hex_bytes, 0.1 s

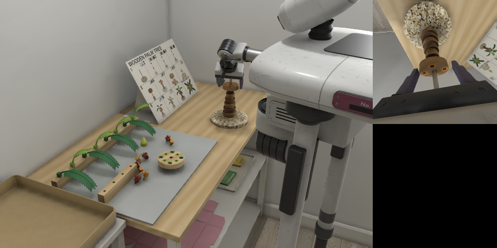R 181 604 1517, 13 84 53, -97 -1 25, 81. Base. Camera 774, 0 46 89, 100 1 0

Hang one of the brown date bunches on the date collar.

8167FC7A5800800800427800800800
